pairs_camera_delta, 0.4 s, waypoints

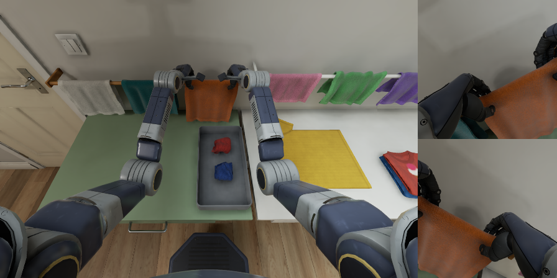R 92 -250 768, -21 22 95, -1 -98 22, 24, tips 15 28 124, 21 67 126, 4 67 125, -13 67 122, -28 69 109. L -76 -250 766, 21 21 95, 1 98 -22, 23, tips 15 -28 125, 21 -66 127, 4 -67 126, -13 -66 122, -28 -69 109. Base. Head 0 55. Camera 1559, 0 -57 -82

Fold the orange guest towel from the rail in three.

R: position x=+0 y=+1 z=-1 grip=-21 thumb thumb_x=+0 thumb_y=+6 thumb_z=+0 index index_x=+0 index_y=-10 index_z=+0 middle middle_x=+0 middle_y=-7 middle_z=-1 ring ring_x=+1 ring_y=-9 ring_z=-1 little little_x=+0 little_y=-9 little_z=+0 | L: position x=+0 y=+1 z=-1 rotation rx=-0.1 ry=+0.0 rz=+0.0 grip=-20 thumb thumb_x=+0 thumb_y=-6 thumb_z=+0 index index_x=-1 index_y=+6 index_z=-1 middle middle_x=+0 middle_y=+8 middle_z=-1 ring ring_x=+0 ring_y=+8 ring_z=-1 little little_x=+1 little_y=+10 little_z=+0 | base forward=+0 left=+0 turn_left=+0.0
